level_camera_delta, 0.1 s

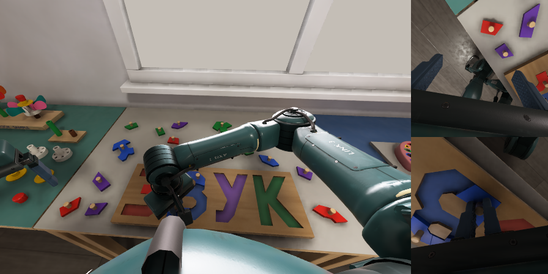R -84 456 186, 0 100 1, -69 1 -72, 13. L -398 320 155, 0 100 -1, 77 0 64, 110. Base. Camera 489, 0 69 73, 100 0 0

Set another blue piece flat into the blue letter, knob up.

R500500500500500500511 L500500500 B500500500
